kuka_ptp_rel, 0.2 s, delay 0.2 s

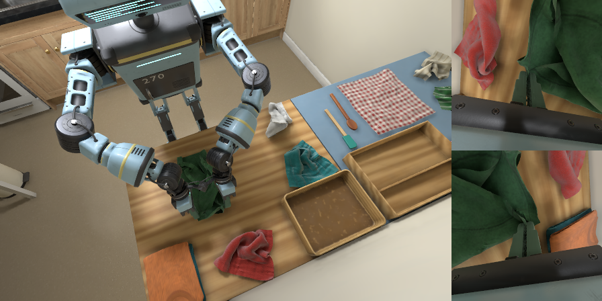R joints 118 15 -119 72 75 -45 -17, 676 -78 879, 49 11 -86, 87 -8 49, 3. L joints 111 13 -107 68 69 -52 -21, 680 48 875, 49 -12 -86, -87 -7 -48, 4. Torso joints 435. Base. Camera 888 6 1704, -45 13 -88, 37 93 -5

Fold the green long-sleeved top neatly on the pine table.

R: PTP_REL {A1 3.73, A2 1.94, A3 -0.68, A4 6.68, A5 -0.05, A6 -1.70, A7 3.71}
R: GRIP(0.0)
L: PTP_REL {A1 2.45, A2 2.33, A3 0.50, A4 6.82, A5 -0.16, A6 -2.79, A7 3.27}
L: GRIP(5.8)
